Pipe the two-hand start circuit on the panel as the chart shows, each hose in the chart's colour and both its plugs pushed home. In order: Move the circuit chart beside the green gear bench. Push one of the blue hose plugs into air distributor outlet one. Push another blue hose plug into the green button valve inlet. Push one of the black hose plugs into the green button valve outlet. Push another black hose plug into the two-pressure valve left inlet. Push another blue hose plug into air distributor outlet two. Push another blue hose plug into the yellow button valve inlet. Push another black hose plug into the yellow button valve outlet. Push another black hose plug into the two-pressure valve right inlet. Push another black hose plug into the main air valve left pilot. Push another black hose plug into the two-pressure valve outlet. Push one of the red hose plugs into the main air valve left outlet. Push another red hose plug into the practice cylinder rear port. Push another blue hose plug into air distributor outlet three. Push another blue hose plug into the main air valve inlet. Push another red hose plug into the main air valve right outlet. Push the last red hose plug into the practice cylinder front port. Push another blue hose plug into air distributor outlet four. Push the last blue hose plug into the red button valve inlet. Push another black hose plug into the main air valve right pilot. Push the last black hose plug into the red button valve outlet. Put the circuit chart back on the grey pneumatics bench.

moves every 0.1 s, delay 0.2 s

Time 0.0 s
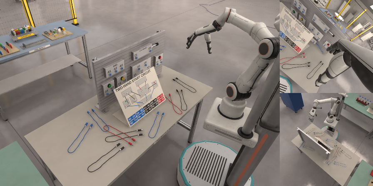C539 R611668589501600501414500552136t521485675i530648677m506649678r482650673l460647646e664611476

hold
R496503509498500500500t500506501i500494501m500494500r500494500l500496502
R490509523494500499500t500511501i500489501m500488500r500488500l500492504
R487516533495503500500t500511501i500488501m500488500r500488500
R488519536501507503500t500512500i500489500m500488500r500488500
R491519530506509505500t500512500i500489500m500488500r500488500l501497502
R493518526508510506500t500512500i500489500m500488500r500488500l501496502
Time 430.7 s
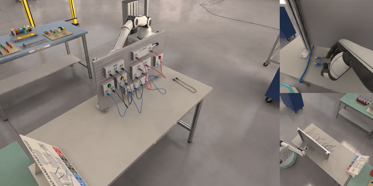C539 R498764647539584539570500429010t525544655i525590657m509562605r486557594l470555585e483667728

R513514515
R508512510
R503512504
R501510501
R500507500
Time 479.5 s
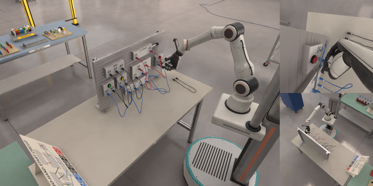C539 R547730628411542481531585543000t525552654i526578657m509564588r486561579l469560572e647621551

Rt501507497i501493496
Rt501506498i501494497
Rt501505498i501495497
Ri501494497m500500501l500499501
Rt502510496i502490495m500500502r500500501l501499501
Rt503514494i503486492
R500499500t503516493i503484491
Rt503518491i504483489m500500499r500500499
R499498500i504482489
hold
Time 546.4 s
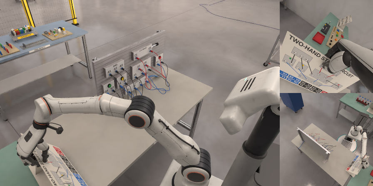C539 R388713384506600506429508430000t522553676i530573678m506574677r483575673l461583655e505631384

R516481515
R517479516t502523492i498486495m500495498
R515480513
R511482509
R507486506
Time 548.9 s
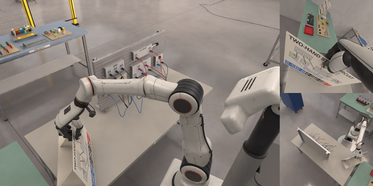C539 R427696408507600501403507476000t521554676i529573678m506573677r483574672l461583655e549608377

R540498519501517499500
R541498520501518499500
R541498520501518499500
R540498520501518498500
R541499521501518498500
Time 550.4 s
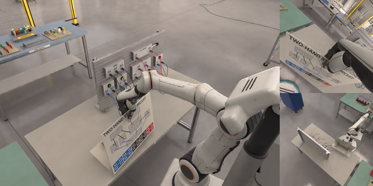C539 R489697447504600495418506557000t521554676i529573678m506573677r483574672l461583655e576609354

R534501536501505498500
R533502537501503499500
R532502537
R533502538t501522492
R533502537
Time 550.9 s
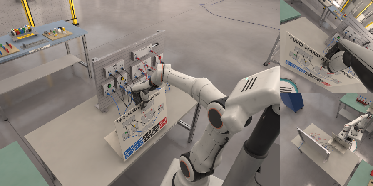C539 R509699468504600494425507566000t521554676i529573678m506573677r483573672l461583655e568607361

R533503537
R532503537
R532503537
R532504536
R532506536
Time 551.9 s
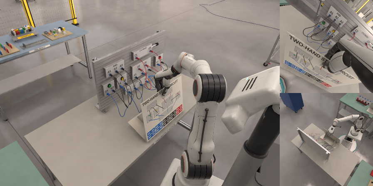C539 R541707509505600494425508566000t521554676i529573678m506573677r483573672l461583655e565611397

R481507513
R487505508
R490503505
R493501503
R495500502
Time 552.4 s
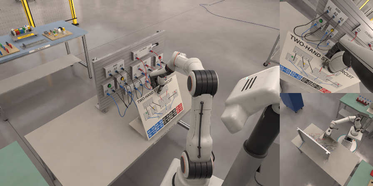C539 R532711518506600494425509566000t521554676i529574678m506574677r483574673l461583655e562614405

hold
R499499499
hold
hold
R498499501
R495499504
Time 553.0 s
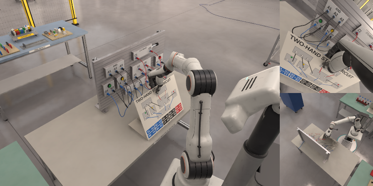C539 R531712519506600494425508566000t521554676i529574678m506574677r483575673l461583655e562614406

R491498507
R488499509
R486499512
R485499513
R484499513502500501500
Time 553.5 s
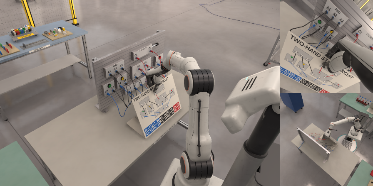C539 R525712524506600494425509566000t521554676i529574678m506574677r483575673l461583655e560617411

R484498513
R485498513
R485498513
R485499513
R485499513
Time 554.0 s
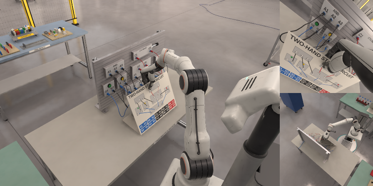C539 R518712531506600494425508566000t521554676i529574678m506574677r483575673l461583655e558620416

R485499513t503524491m500494497r500496498
R484498513
R485499513
R485500513
R486501511
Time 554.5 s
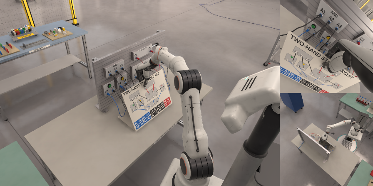C539 R508712539506600494425508566000t521554676i529574678m505574677r482574673l461583655e553627425

R487501510
R491502507
R494502505
R495502503
R496501502
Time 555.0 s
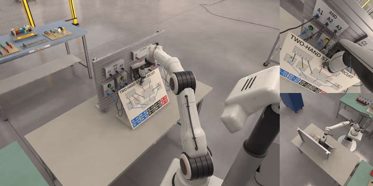C539 R503713544506600494425509566000t521554676i529574678m505574677r482575673l461583655e551632430

hold
hold
hold
R500499499502500501500t502521492i500487495m501496498r501498499
Rt501508497i501500499m500505500r500505500l499504500
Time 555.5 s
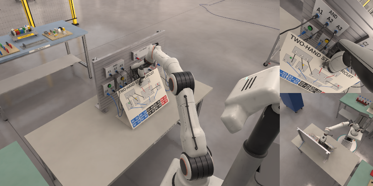C539 R502714545506600494425509566000t521554676i529574678m505574677r482575673l461583655e550633431

Rt500493500i501512501m500512501r500508500l500510500
Rt500487501i500515500m500510500r499514500
R500499499501500501500t500485501i500514500m500513500r500511499l501508500
Rt500491501m500508500r500509500l500504500
R501499499t500498500i500503500
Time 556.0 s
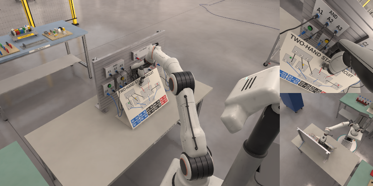C539 R501714545506600495425508566022t521544677i530589678m506586677r482588673l461593655e550633431

hold
R500496499i500499500
R498492501
R495487503
R493484504
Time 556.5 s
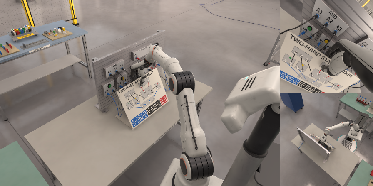C539 R501714546506600495425508566029t522541677i530591678m506591678r482592673l461595655e550633431

R495480503
R500475499
R506469494t500495500i500506500m500505500r500506500l500506500
R511464490t500489500i500511500m500511500r500511500l500511500
R515461486
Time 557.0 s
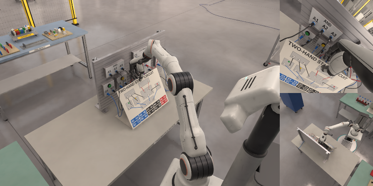C539 R500704547506600495425508566028t522541677i530591678m506592678r482592673l461595655e549634432

R518461482
R522463478
R527464474
R532467470
R535472466
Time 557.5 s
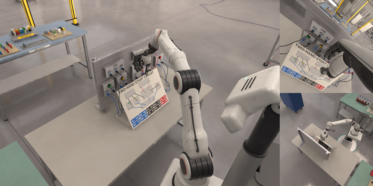C539 R511682537505600496425507566050t521531677i530602678m506602678r482603673l461606655e555623420

R536478465
R534483467
R530488472
R523492478
R514496486
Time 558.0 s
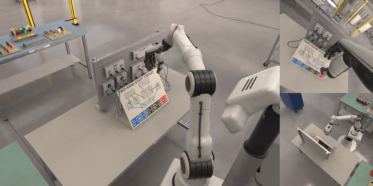C539 R529671521505600497425506566050t521531677i530602678m506602678r482603673l461606655e562613402

R506499493
hold
hold
hold
hold
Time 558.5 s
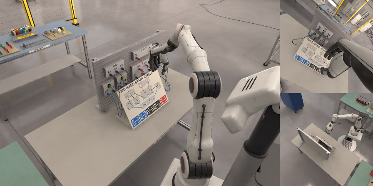C539 R533670517506600495425507566050t521531677i530602678m506602678r482603673l461606655e563612399

hold
R499500498
hold
hold
hold
hold
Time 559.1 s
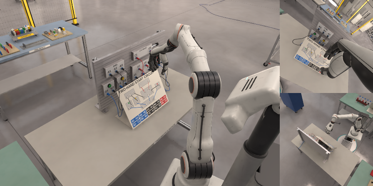C539 R532670517506600495425508566050t521531677i530602678m506602678r482603673l461606655e563612399

hold
hold
hold
hold
hold
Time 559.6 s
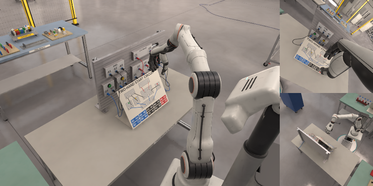C539 R532670517506600495425508566050t521531677i530602678m506602678r482603673l461606655e563612399

hold
hold
hold
hold
hold
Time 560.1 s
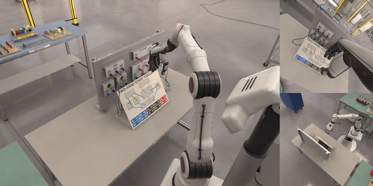C539 R532670517506600495425508566050t521531677i530602678m506602678r482603673l461606655e563612399

done
